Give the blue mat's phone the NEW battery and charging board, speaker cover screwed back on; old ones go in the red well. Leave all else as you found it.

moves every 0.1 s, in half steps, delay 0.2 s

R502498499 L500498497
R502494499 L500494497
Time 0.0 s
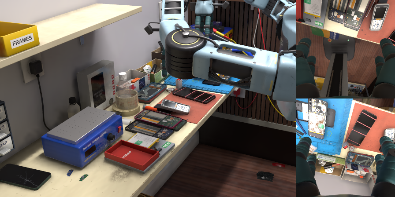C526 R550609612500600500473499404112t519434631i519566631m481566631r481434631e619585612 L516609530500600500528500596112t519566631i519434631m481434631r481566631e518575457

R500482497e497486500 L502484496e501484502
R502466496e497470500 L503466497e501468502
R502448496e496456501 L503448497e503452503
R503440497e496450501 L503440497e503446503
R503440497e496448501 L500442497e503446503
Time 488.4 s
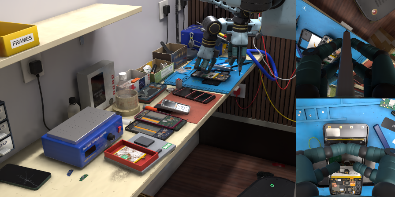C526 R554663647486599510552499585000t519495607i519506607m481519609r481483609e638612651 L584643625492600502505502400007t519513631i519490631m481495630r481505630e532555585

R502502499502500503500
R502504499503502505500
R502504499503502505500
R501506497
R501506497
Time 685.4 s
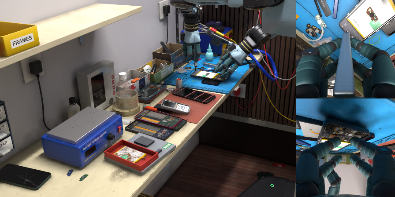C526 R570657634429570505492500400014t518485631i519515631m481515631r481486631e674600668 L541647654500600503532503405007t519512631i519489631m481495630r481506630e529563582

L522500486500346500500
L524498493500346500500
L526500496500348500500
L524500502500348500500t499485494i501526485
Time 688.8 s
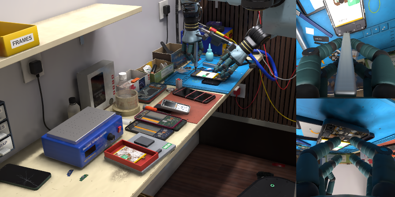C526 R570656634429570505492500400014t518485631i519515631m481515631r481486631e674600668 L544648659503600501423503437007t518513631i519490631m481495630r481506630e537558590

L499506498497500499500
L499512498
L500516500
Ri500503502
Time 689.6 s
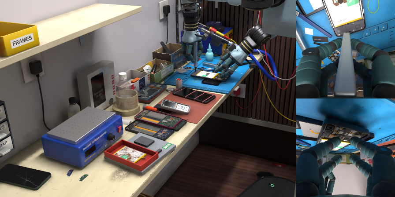C526 R570656634429570505492500400014t519484631i519515631m481515631r481486631e674600668 L543648659503600500423502437007t518513631i519490631m481495630r481506630e538559590

L503510501503524501500
L507510503503552501500
L513512506501590502500
L518512506501618502500
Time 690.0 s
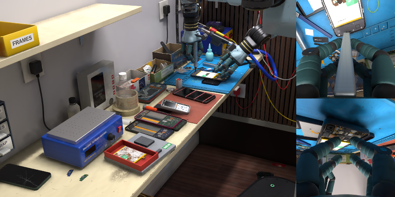C526 R570656634429570505492500400014t519485631i519515631m481515631r481486631e674600668 L544648659503600500419502441007t518513631i519490631m481495630r481506630e538559590

Rt502500500 L523512503501638502500
L524512497501646502500
Ri500504501 L522514494500648500500
L521514488500650500500
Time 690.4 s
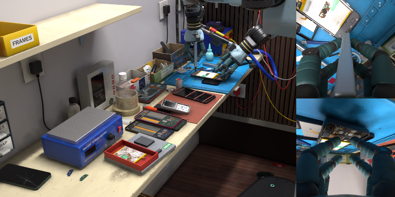C526 R570656634429570505492500400014t519485631i519515631m481515631r481486631e674600668 L547648660502600498400502503007t518513631i519490631m481495630r481506630e540561591

L517512482502650499500
Rt501499501 L514512480502650499500
L509512476502648499500
L503512475502648499500
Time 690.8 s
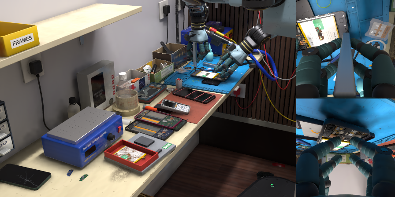C526 R570656634429570506492500400014t519485631i519516631m481515631r481486631e674600668 L551648657500600497436502577007t518513631i519490631m481495630r481506630e540562591

Ri500503501 L498510473501650497500
L493510474499650498500
L488510477499650498500e477494481
Ri500502501 L485510479500650500500
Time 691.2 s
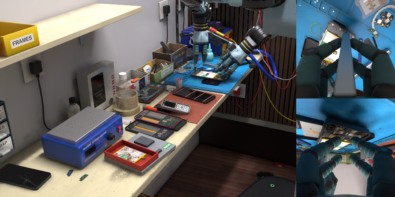C526 R570656634429570506492500400014t519485631i519516631m481515631r481486631e674600668 L551648653497600498515502599007t518512631i519489631m481495630r481506630e536561588

L480510482500650500500
L476510487499650498500
L473510491499648498500
L473510498497648499500
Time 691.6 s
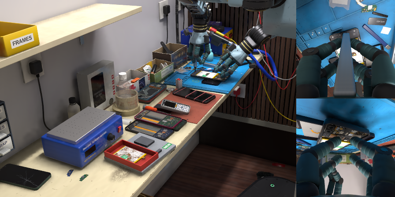C526 R570656634429570506492500400014t519485631i519515631m481515631r481486631e674600668 L549648650496600501584503554007t518512631i519489631m481495630r481506630e532559585

L473510502498648501500
L472510508498650501500
Rt501498500 L474510511500650500500t501485493i499526486
L477510516500648500500
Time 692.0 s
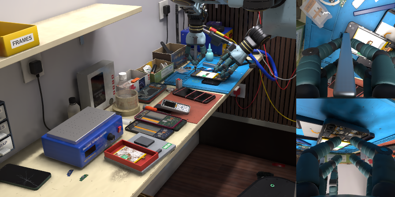C526 R570656634429570506492500400014t519485631i519515631m481515631r481486631e674600668 L545648650498600502596503474007t518513631i519490631m481495630r481506630e529561582

L482510520500648500500i499525486
Rt500498501 L489510521499644503500
Ri500502502 L494510518499626503500
L497508514499600503500e516508514
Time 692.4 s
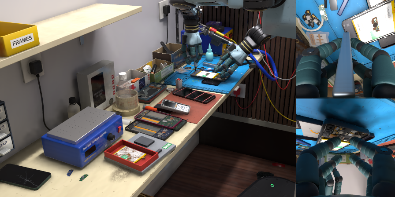C526 R570656634429570506492500400014t519485631i519515631m481515631r481486631e674600668 L541648653501600503544503410007t519513631i519490631m481495630r481506630e529563582

L498502508498562501500
Rt501499501 L499496503498528501500
L500492496498488501500
L500490488501452502500
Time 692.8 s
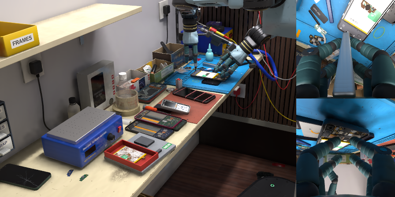C526 R570656634429570505492500400014t518484631i519515631m481515631r481486631e674600668 L541648656502600502493503400007t519512631i519489631m481495630r481506630e531565584

L501492483501410502500
L504496479500378500500
L510498478500358500500
Ri500503501 L515498479500350500500
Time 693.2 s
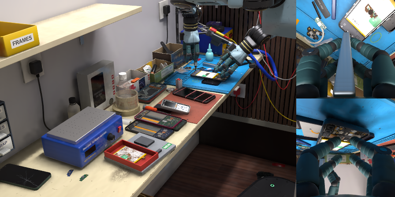C526 R570656634429570505492500400014t519485631i519515631m481515631r481486631e674600668 L541647654500600503523503403007t519513631i519489631m481495630r481506630e529563583

L519498481500348500500e499480498
L521500485502348499500e503486505
L523500491502346499500e509488511
L524500497500346500500e514490512
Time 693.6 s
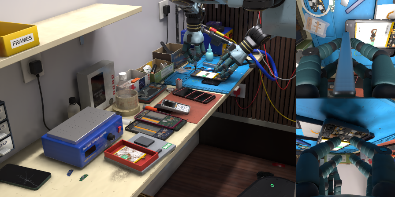C526 R570656634429570505492500400014t519485631i519515631m481515631r481486631e674600668 L543646651498600502588503453007t519513631i519489631m481495630r481506630e528560582

L524500502500346500500
L524500509500348500500
Rt501499500 L522502513500348500500
Ri500502500 L518502515502348499500
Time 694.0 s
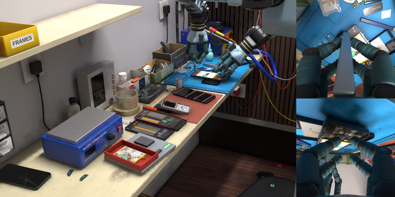C526 R570656634429570505492500400014t519485631i519515631m481515631r481486631e674600668 L547646650497600500592503538007t519513631i519489631m481495630r481506630e530558584

L514500519502346499500
L507500524501346502500
Ri500502501 L503500524500346500500e528506523
L497500525500348500500e528500518
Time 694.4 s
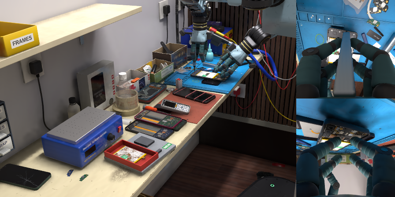C526 R570656634429570506492500400014t519485631i519516631m481515631r481486631e674600668 L551647653498600498530502595007t519513631i519489631m481495630r481506630e534559587

L490500522503348501500e519504516
L486498520503348501500e514504512
Rt501498501i500501501 L482498516501346502500e510504505
L479498512500346500500e509498504
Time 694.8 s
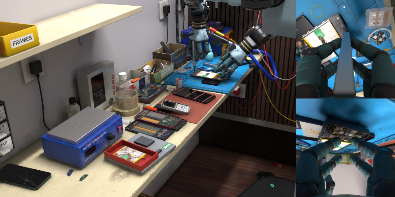C526 R570657634429570506492500400014t519485631i519516631m481515631r481486631e674600668 L551647657500600497445502584007t519513631i519489631m481495630r481506630e538560590

L476498507500346500500
L475498501502348499500
L474498495502348499500
Ri500501502 L477500488502356499500
